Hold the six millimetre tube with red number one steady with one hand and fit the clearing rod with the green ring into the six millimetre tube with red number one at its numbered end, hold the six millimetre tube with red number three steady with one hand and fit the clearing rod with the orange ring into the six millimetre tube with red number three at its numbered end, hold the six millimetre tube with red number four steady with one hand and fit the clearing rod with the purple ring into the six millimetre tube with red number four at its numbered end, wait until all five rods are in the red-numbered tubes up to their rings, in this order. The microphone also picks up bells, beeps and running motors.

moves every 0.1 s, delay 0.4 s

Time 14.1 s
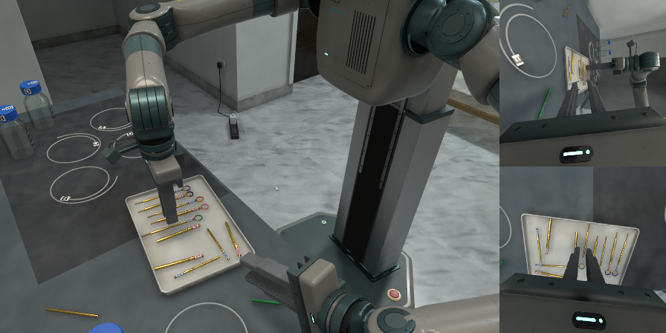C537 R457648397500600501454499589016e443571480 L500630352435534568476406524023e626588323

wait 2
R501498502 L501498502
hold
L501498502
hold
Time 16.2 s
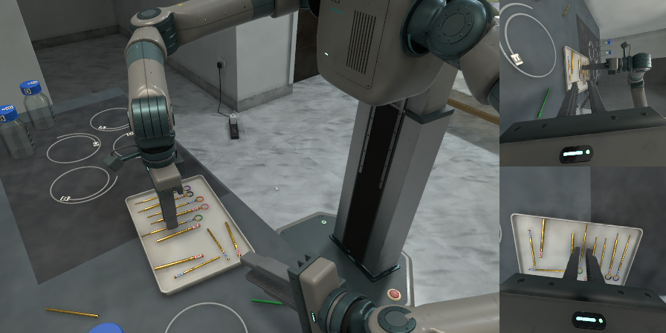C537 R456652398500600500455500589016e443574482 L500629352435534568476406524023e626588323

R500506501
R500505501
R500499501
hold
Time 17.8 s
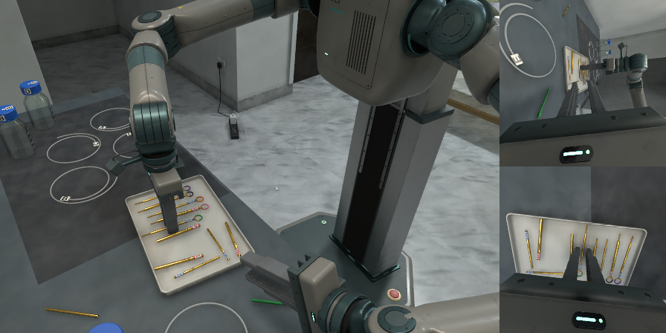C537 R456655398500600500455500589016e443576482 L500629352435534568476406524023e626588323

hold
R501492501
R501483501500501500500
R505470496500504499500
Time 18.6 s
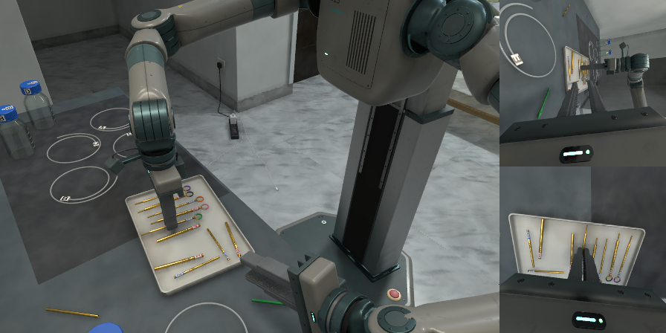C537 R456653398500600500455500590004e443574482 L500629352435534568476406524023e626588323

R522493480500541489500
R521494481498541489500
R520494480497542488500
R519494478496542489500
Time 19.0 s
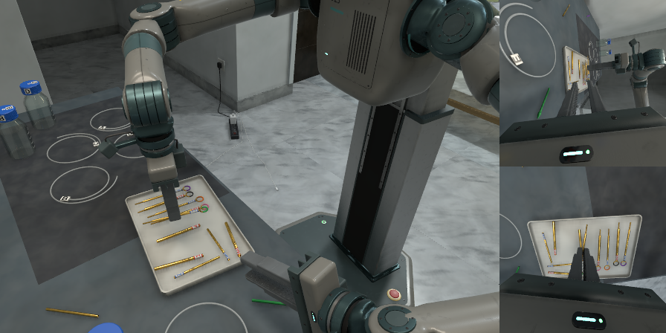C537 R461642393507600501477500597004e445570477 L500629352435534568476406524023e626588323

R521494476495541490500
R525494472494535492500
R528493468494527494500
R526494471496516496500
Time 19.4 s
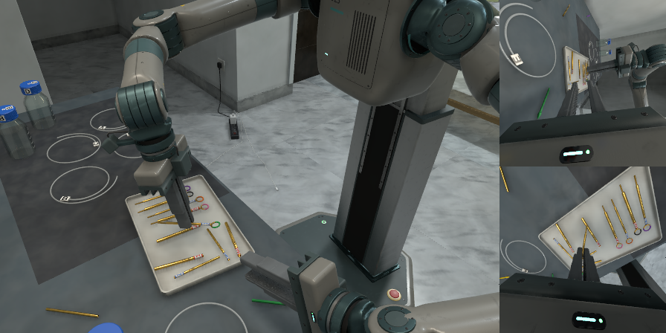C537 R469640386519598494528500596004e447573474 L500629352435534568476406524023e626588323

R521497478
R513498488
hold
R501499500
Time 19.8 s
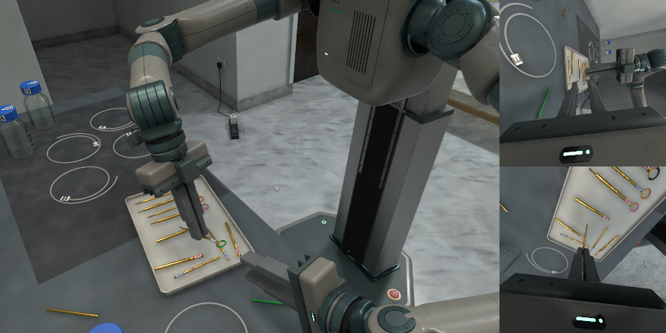C537 R478638375524595478567500574004e448577474 L500629352435534568476406524023e626588323

hold
hold
hold
L496500506500500500497
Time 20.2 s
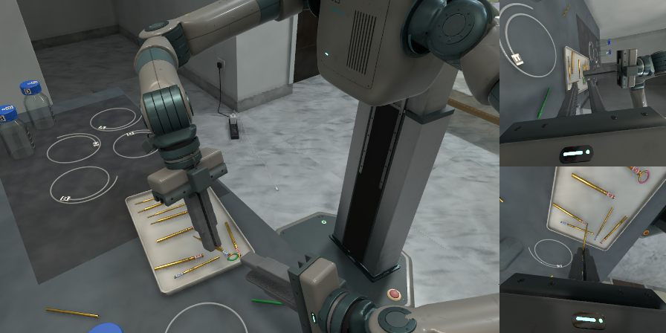C537 R483638369524594476572500570004e451578469 L500629352435534568476406524023e626588323

L490501511
L485503516
L484505518500500500497
L487505515
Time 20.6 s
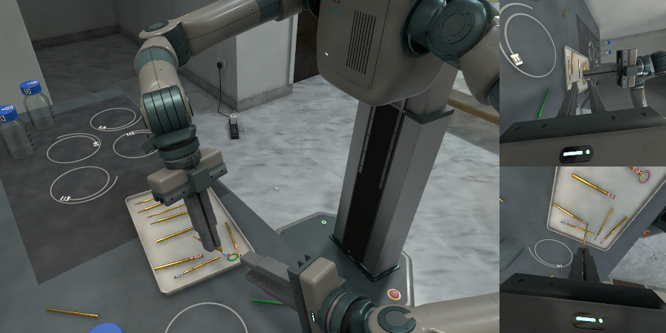C537 R483638369524594476572500570004e451578469 L500629352435534568476406524023e626588323

L491503511499500500497
L496501506
L499500504
hold
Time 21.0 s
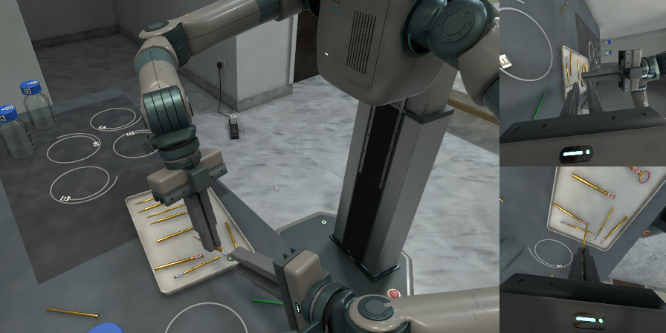C537 R483638369524594476572500570004e451578469 L495631357435534568476406524017e622591323

hold
hold
L500499501500500500497
hold
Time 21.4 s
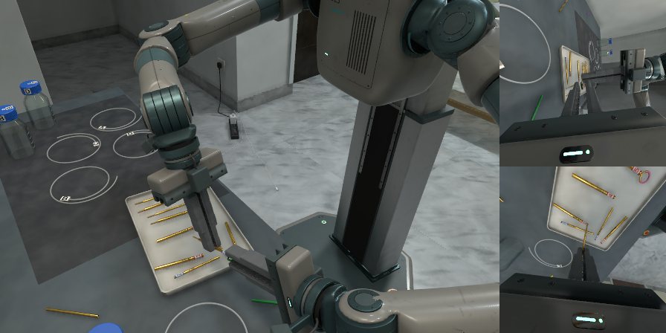C537 R483638369524594476572500570004e451578469 L493632359435534568476406525014e620593323

L500499501500500500497
hold
L501499501500500500497
hold
hold
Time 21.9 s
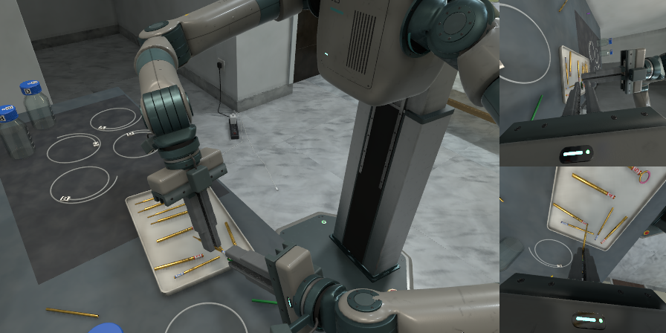C537 R483638369524594476572500570004e451578469 L493632359435534568476406525011e620593323

hold
L504497498
L510494492
L519489482
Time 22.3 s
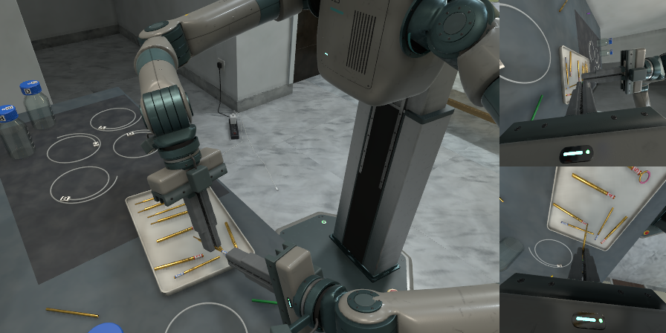C537 R483638369524594476572500570004e451578469 L493632359435534568476406524002e620593323

L528484472
L534480465
L537479462
L534481466
L528484472
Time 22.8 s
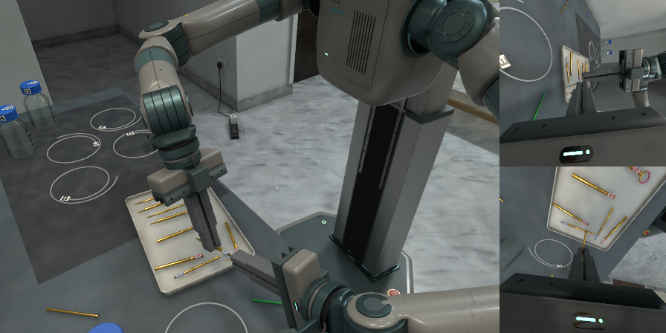C537 R483638369524594476572500570004e451578469 L496630356435534568476406525003e623591323

L519488482
L510493491
L504497499500500500500
L501499501
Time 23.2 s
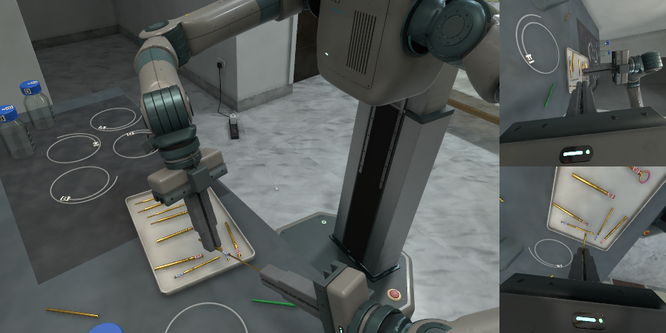C537 R483638369524594476572500570004e451578469 L509624343435534568476406525003e632581323

hold
hold
R492499510
R483499520500498501500
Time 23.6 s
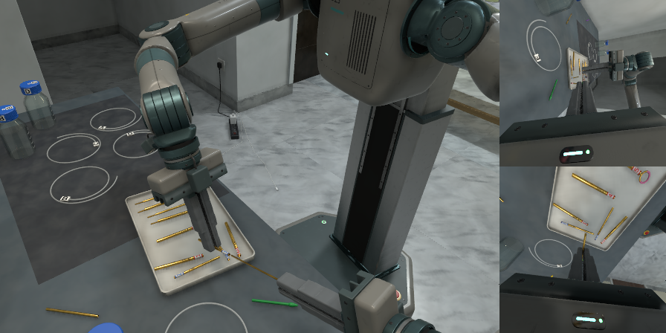C537 R483638369524594476572500570004e451578470 L513621338435534568476406524002e634577323

R475501531502488503500
R473503536504475505500
R475505535506464508500
R478505530506459510500
R480504526505456512500
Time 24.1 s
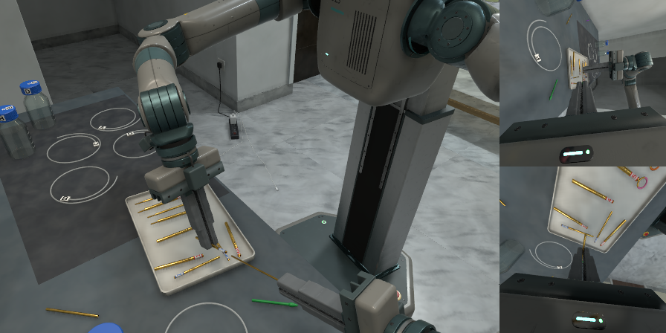C537 R480638372524594476571500570004e449578472 L514621338435534568476406524002e635577323

R480503525504455513500
R479503525502455513500
R477505525500456512500
R477513526499460511500
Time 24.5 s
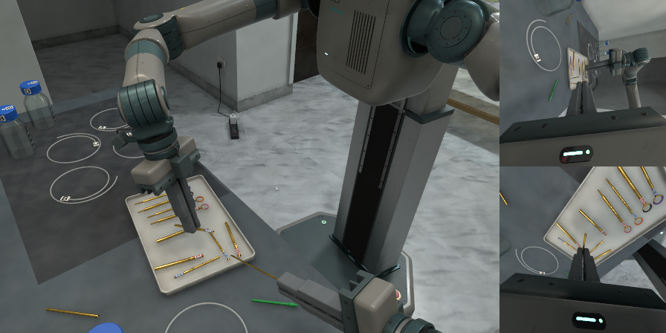C537 R471640383522597489540501592004e446575476 L513621338435534568476406524002e635577323

R477521525498467509500
R484528518498479506500
R492529509
R498524503
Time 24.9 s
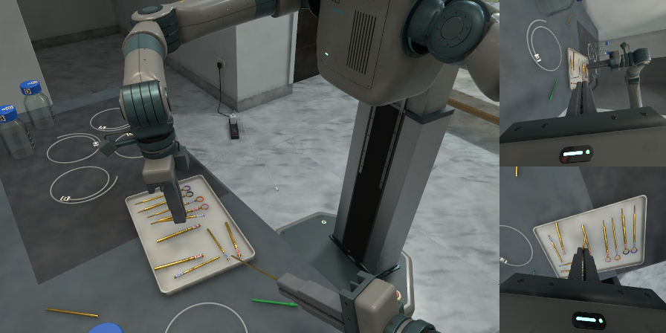C537 R463642392509600501485501599004e445570476 L513621338435534568476406524002e635577323

R500515501
R501507501
R501502501500500500514
R501500501500500500510
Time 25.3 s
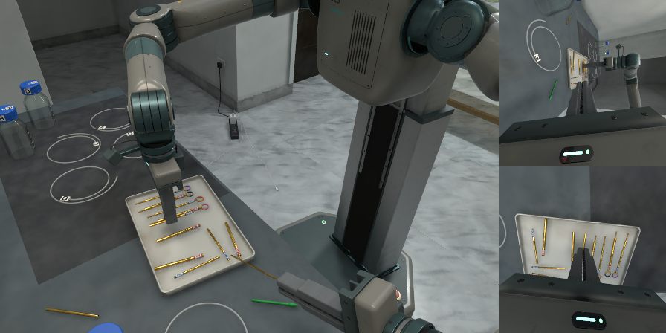C537 R457651398500600500455500589004e443573482 L513621338435534568476406524002e635577323

hold
hold
hold
hold
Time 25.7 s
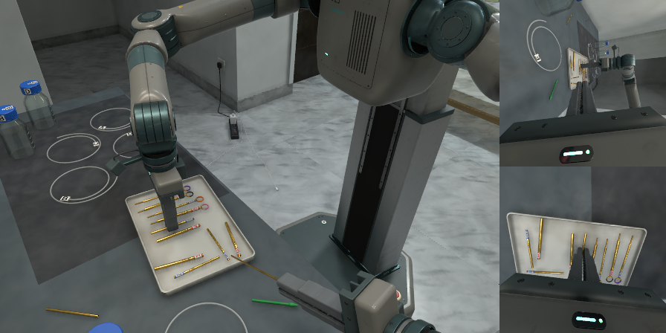C537 R457655398500600500455500589012e443575482 L513621338435534568476406524002e635577323

R500490502
R501481500
R502474489500501500500
R505474476500502500504
R508482461500504500500
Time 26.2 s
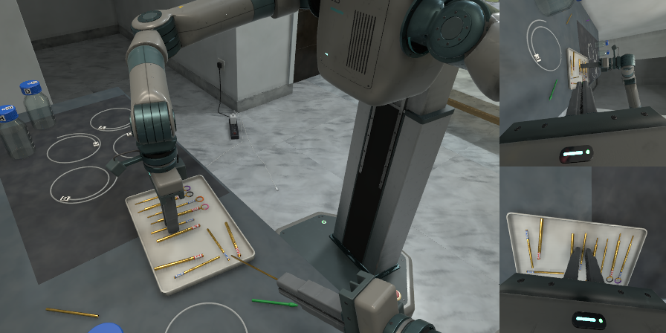C537 R457655398500600500455500589014e444575482 L513621338435534568476406524002e635577323

R510491452500506500500
R511498449500507500500
R510502452499506501500
R508508466499504501500
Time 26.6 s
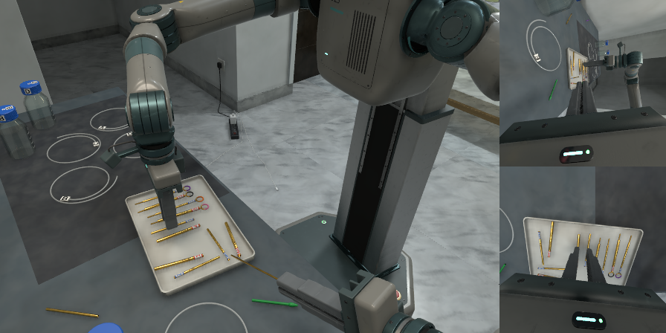C537 R458647393500600500457500590018e444571478 L513621338435534568476406524002e635577323

R504513482
R501512494
hold
hold
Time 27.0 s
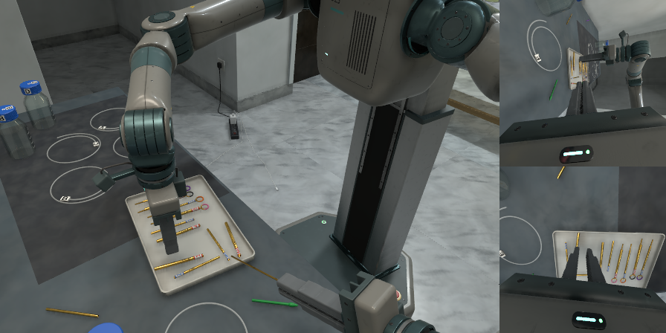C537 R461646375500600501464500593018e455570461 L513621338435534568476406524002e635577323

hold
R500504503
R500510504
R500513504
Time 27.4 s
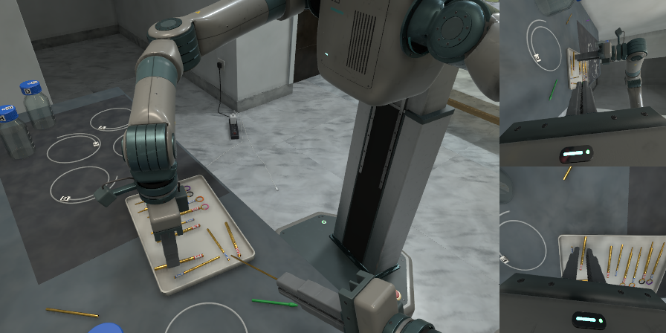C537 R462650372500600500465500594018e459572456 L513621338435534568476406524002e635577323

R500510503
R500506502
R501502502500500500482
R501500501
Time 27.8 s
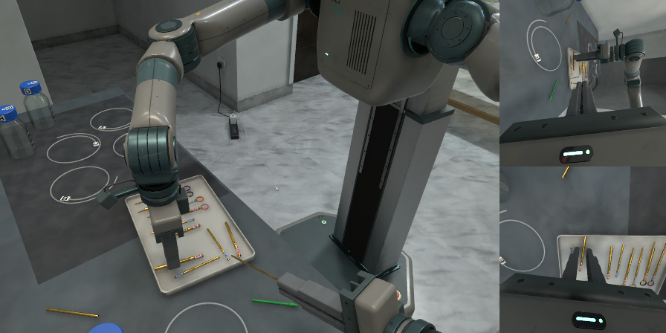C537 R462653372500600500464500593018e459573457 L513621338435534568476406524002e635577323

hold
hold
R500497502
R500490502
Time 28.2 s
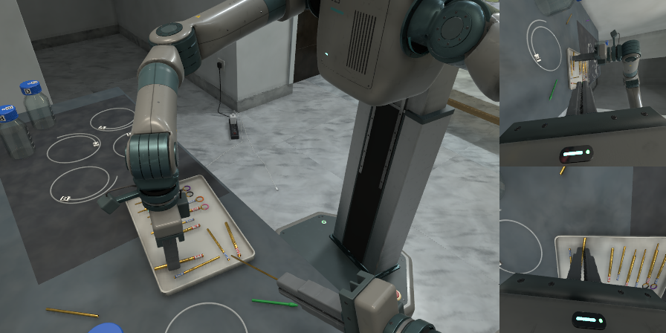C537 R462655372500600500464500593006e459575457 L513621338435534568476406524002e635577323

R501481502499501500500
R505471503500506498500
R510465506501514496500
R513470507502526492500
R515481507501536489500
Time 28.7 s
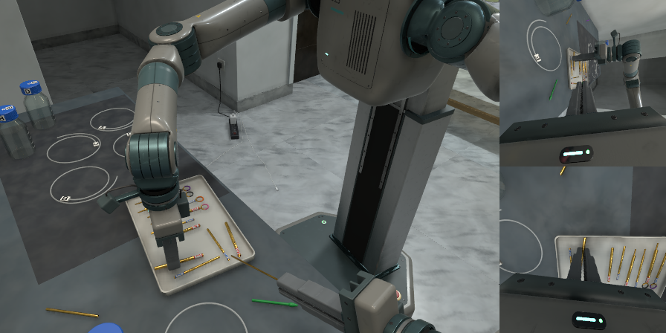C537 R462654372500600500464500593006e459575457 L513621338435534568476406524002e635577323

R516489506500543486500
R516493505498545486500
R515494505496545486500
R516494503495544487500
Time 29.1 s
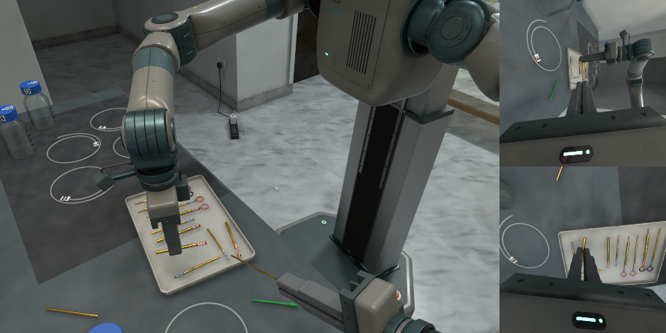C537 R465644374504600500480500598006e457570459 L513621338435534568476406524002e635577323

R521493501494540488500e487521529
R526493498494534491500 Le498499499
R527494492496522494500
R523496487
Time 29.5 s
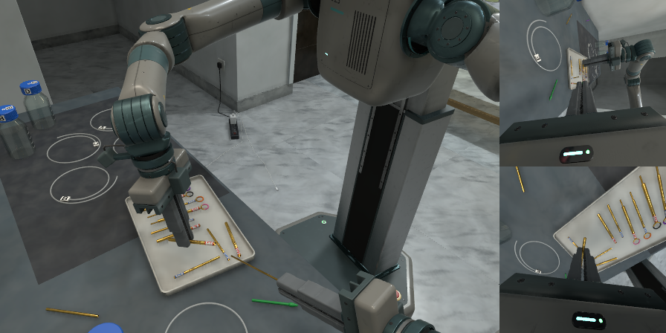C537 R470641375519598492534501594006e452573466 L513621338435534568476406524002e635577323

R514498489
R507499494
R501499500499500500500
hold
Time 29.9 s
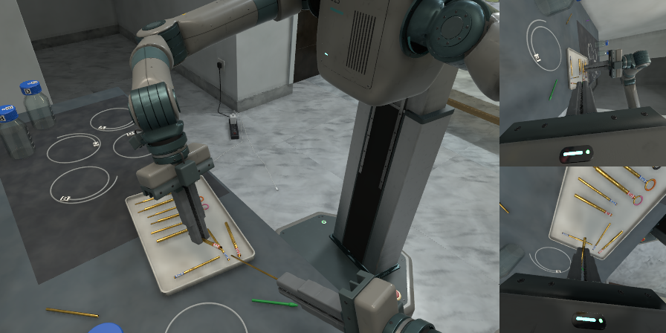C537 R478639374524594476571500571006e448579474 L513621338435534568476406524002e635576322

hold
L500498502
R501499501 L500499503
L499499504
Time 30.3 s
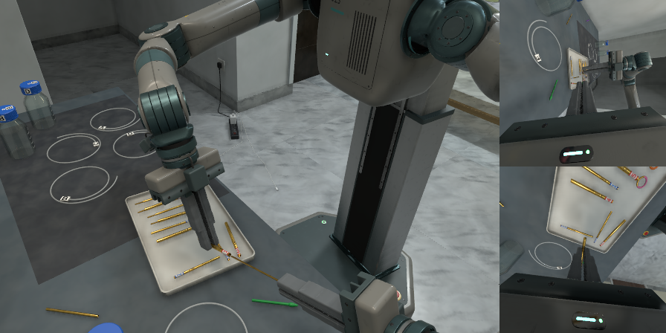C537 R482639371524594476572499569006e450579471 L513621338435534568476406524002e634576322

L498500505
L496501506
L494502508
L490504512
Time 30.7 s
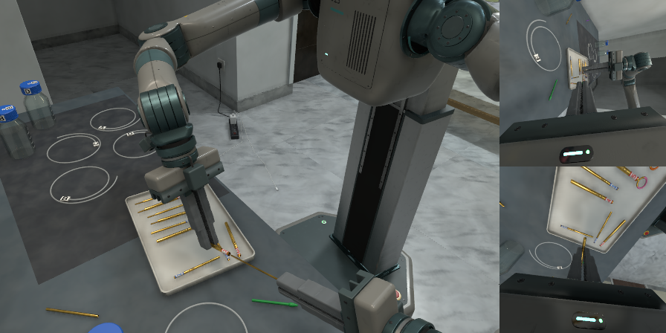C537 R482638371524594475572500569006e450579472 L513621338435534568476406524002e634576322

L485507518
L479510525
L474512529
L472514532
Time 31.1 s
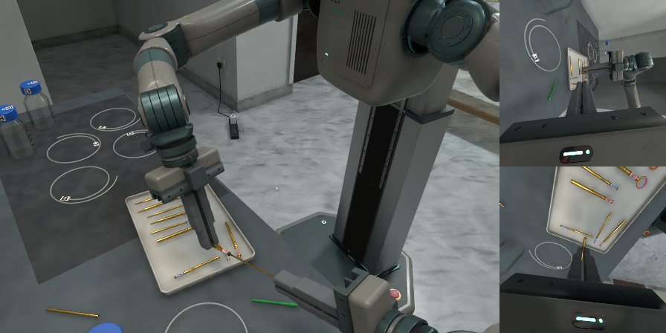C537 R482638371524594475572500569006e450579472 L512622340435534568476406524002e634577322

L472514532
L475512528
L479509523
L486507516
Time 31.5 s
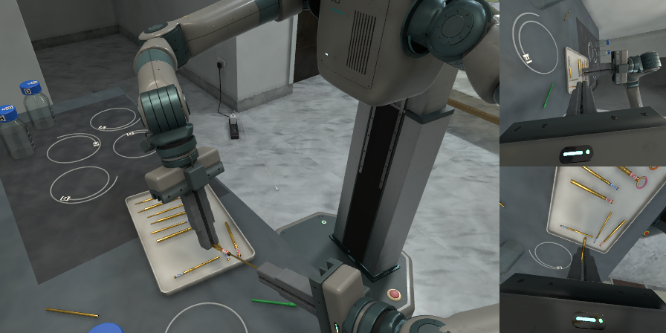C537 R482638371524594475572500569006e450579472 L505625347435534568476406524002e629584323

L491504511
hold
hold
L500499502
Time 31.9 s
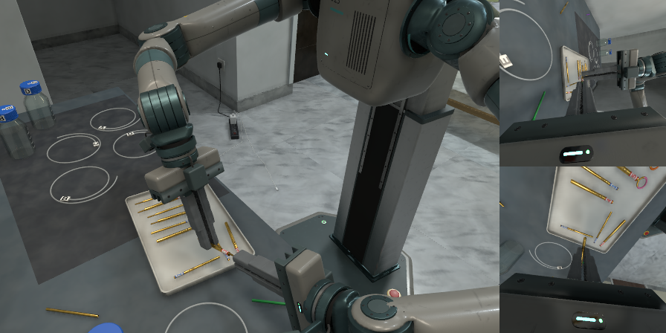C537 R482638371524594475572500569006e450579472 L495630357435534568476406524002e622592323

hold
hold
hold
L500499502499500500521
hold
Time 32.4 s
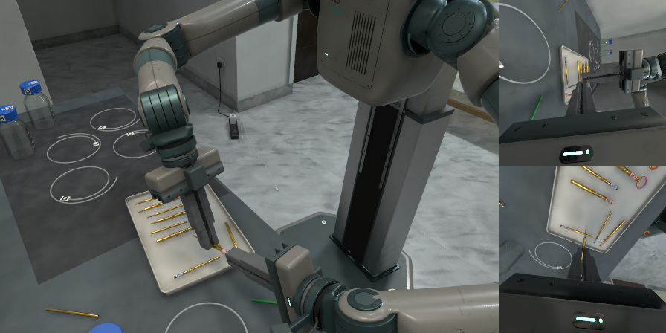C537 R482638371524594475572500569006e450579472 L493632360435534568476406524002e620594323

hold
L501499501
hold
hold
R499499503 L501498500
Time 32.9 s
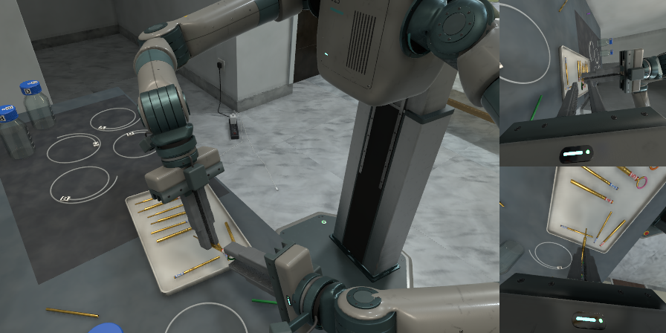C537 R482638371524594475572500569006e450579472 L492632360435535567476406525023e620594323

R492499509 L505496496
R485500516501498501500 L509494492e505494499
R479501520503489504500 L513493488e508490498
R477503519506478507500 L515492487e509491499
R478505515508469511500 L514493487e508491499
R481505510508464514500 L512494488500500501500e506493499
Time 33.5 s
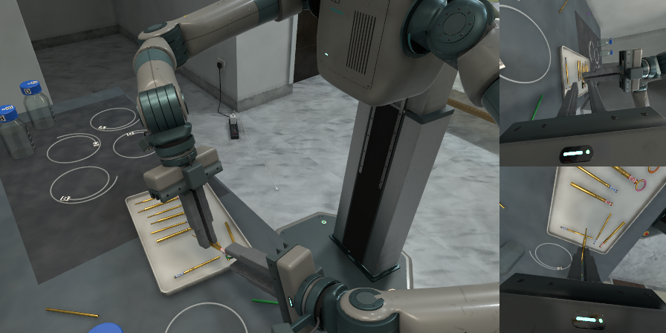C537 R480639373524594475572500569006e449579473 L494631359435535567476406525023e620593323

R483505507507461516500 L508496493
R482507506505461517500
R482515506503467515500
R483524505502476511500
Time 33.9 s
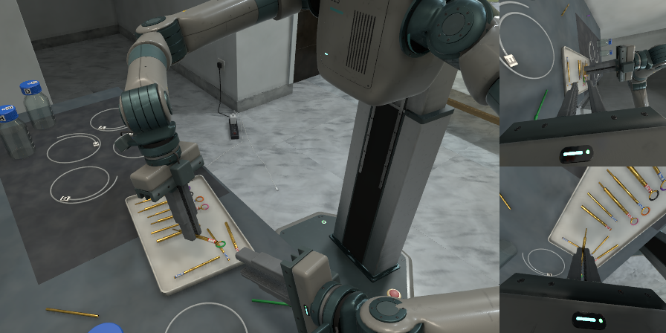C537 R472640378520597488550500587006e448576472 L498629354435535567476406525023e624589323

R488529504501486506500
R494527502
R499520501
R500512501
